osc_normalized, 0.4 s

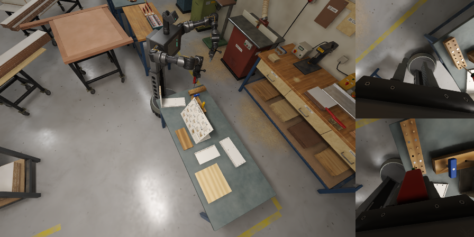R 464 -23 243, -1 1 -100, 78 -62 -1, 42. L 501 301 312, 0 0 -100, 8 -100 0, 35. Base. Camera 869 -1242 1575, -21 43 -88, 86 50 4

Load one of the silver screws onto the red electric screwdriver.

[-0.003, -0.001, -0.093, -0.003, 0.005, -0.005, 0.41, 0.000, 0.000, 0.000, 0.000, 0.000, 0.000, 0.37, 0.000, 0.000, 0.000]
